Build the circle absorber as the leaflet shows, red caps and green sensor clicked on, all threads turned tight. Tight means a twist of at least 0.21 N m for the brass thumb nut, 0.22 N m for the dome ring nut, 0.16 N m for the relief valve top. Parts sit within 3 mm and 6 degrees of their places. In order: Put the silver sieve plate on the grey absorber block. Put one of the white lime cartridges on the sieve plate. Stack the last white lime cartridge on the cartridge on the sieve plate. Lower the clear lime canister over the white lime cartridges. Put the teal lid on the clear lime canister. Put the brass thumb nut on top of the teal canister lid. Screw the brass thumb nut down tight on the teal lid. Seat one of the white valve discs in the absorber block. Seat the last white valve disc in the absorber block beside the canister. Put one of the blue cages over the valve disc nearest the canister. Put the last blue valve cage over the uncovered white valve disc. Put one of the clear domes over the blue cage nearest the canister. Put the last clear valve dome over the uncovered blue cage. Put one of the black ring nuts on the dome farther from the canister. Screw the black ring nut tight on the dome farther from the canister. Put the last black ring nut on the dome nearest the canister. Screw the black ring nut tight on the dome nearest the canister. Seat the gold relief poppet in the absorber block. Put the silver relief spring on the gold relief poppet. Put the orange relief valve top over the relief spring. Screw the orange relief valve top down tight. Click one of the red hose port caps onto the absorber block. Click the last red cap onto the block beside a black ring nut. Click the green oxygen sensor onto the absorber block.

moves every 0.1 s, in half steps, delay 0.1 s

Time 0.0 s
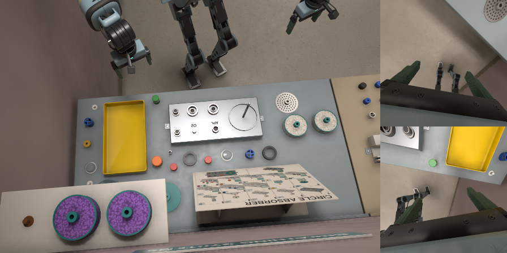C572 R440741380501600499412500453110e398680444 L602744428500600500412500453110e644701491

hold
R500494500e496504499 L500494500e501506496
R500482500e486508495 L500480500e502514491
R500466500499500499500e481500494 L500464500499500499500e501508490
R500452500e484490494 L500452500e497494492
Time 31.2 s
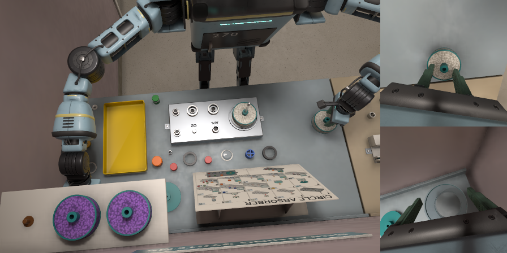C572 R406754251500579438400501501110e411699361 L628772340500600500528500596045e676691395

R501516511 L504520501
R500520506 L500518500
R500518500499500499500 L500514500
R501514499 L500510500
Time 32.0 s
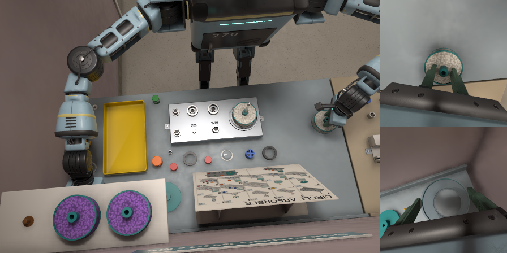C572 R406759253500578438400501501110e410701362 L628777340501600500527499596028e676693394

L500500500
hold
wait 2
L494484500
L482466500
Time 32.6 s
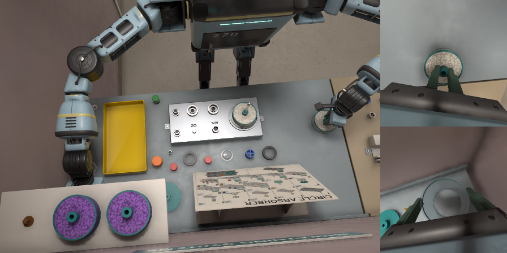C572 R406759253500578438400501501105e410701363 L628777340501600501527499596020e676693394

L456448501500502500500
L431440502500504500500
L417438503500508500500e472464453
L412440505501512501500e466460448
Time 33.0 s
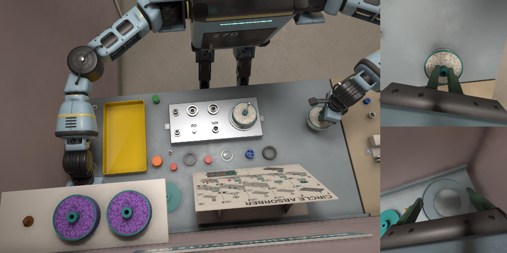C572 R406759253500578438400501501105e410701362 L617765341501600500529499596020e674689390

L411442503501514501500
L411444503500514500500
L411442503500514500500
L412442505500514500500
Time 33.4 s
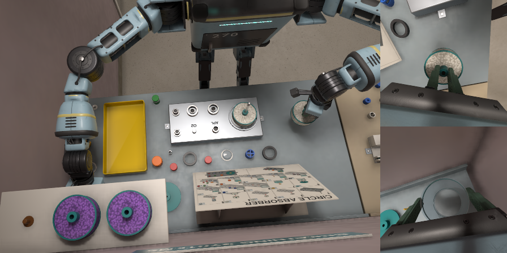C572 R406759253500578438400501501105e410701363 L597752341501600500539499592020e665681378

L414442503500514500500e441456452
L411444503499516501500e435456455
L411444503499516501500e434460457
L411444503501514501500e429462463
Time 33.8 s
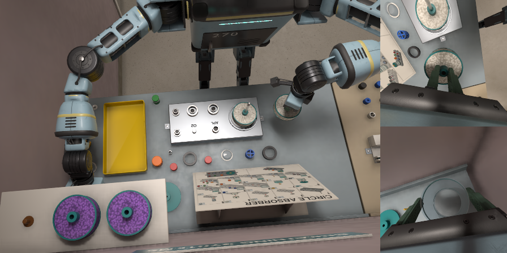C572 R406759253500578438400501501105e410701362 L578740342501600500549500587020e651672367

L412444502501512501500
L412444502500512500500
L412450505500508500500
L418460504500506500500
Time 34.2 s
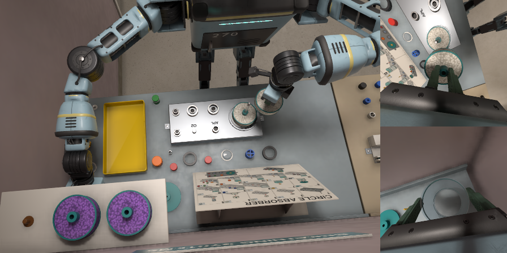C572 R406759253500578438400501501105e410701362 L558727343501600500557499582020e635664359

L434482502
L453506501499500501500
L476520500
L493524499
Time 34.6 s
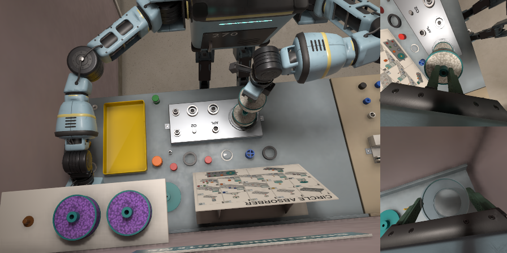C572 R406759253500578438400501501105e410701362 L545725344501600500558499581020e621661355

L500516500
L501506501
L500502500
hold
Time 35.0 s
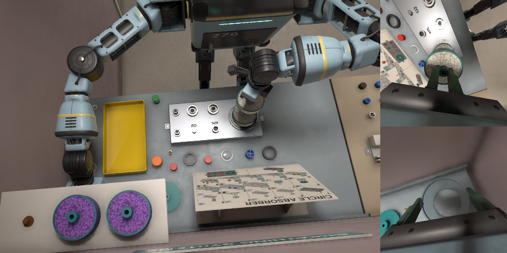C572 R406759253500578438400501501105e410701363 L545728344501600500558500581020e620662354

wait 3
L501500501
L501502501
L500504500500500497500
L500506500
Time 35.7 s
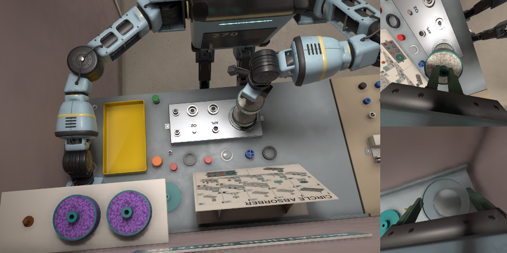C572 R406759253500578438400501501105e410701362 L545729344501600500558500581020e620662354

L499508501500500500500
L499508501
L500508500
L500510500
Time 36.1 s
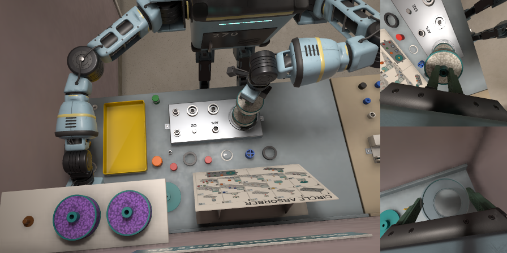C572 R406759253500578438400501501105e410701362 L545731344502600500558499581020e619663353

L500508500
hold
hold
hold
L500514500
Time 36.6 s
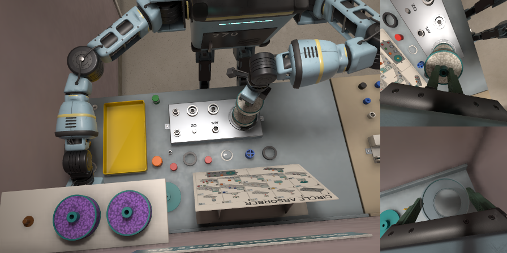C572 R406759253500578438400501501105e410701362 L545732344502600500558499581020e619664353

L500530500
L500546500
L500552500e494516492
L500550500e497518492
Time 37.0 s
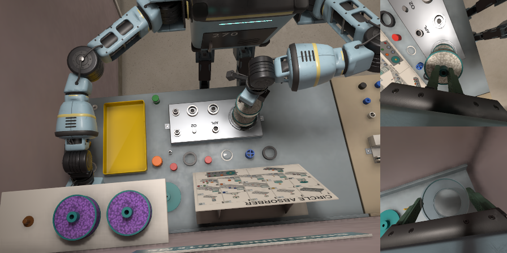C572 R406759253500578438400501501105e410701362 L545738344502600500558499581020e619667351

L500544500e494518492
L501536501e495516493
L501526501e497514495
L500518500
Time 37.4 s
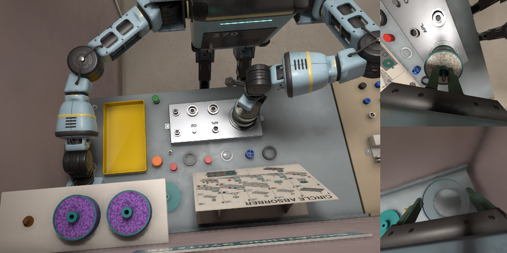C572 R406759253500578438400501501105e410701362 L545748344501600500559499581020e618671350

L500512500
L500506500
L500502500500500500511
hold
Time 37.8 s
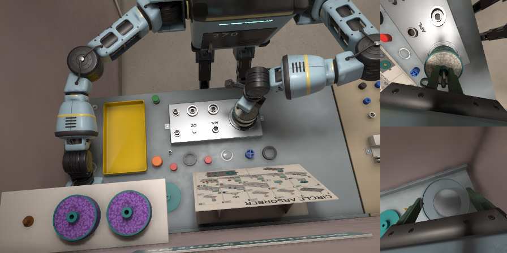C572 R406759253500578438400501501105e410701363 L545752344501600500558499581020e617672349

hold
hold
R501498501 L500498500
R505484507 L500482500
R512470516 L500462500
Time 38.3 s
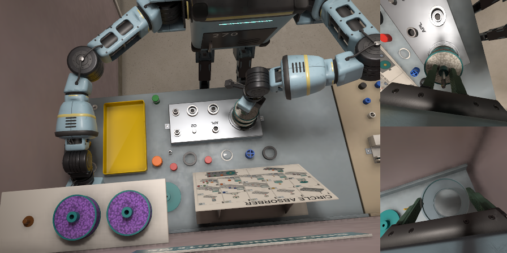C572 R406759253500578438400501501105e410701363 L545752344501600500558499581031e617672349

R535462539499498501500 L501440499
R554460562499496501500e459468557 L505430497
R566462573500490500500 L516442488500502500500
R572466575501484499500 L530470476500508500500
